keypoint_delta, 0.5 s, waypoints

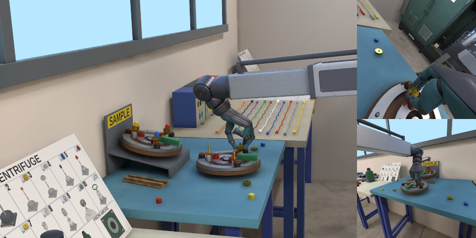R 188 446 1631, 0 100 0, 100 0 2, 17, tips 14 31 121, 24 62 123, 7 63 123, -8 29 64, -17 31 56. Base. Camera 1369, -1 21 98, 100 4 0

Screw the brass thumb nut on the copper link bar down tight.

R500500499496500496505500503t500498500i500502500m500501500r500500499l499500500 B500500500
